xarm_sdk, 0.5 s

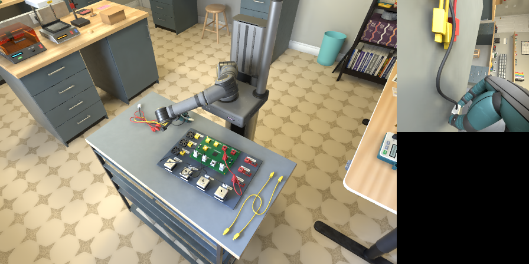R 347 -43 874, -49 47 -73, -69 -72 0, 9, tips 13 24 105, 13 52 106, 5 38 53. Base. Camera 1007 602 1758, -51 -45 -73, -62 78 -5
arm.set_servo_cartesian([347.2, -42.6, 874.4, -179.8, 42.7, -43.7])
arm.set_gripper_position(91)
arm.move_thumb(12.9, 24.0, 104.8)
arm.move_index(13.2, 52.5, 105.8)
arm.move_middle(5.4, 37.9, 52.5)
base.move(0.0, 0.0, 0.0)

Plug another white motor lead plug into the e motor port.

arm.set_servo_cartesian([347.2, -42.8, 874.6, -179.8, 42.7, -43.7])
arm.set_gripper_position(221)
arm.move_thumb(12.8, 15.8, 104.3)
arm.move_index(13.2, 62.6, 105.4)
arm.move_middle(5.4, 36.8, 57.8)
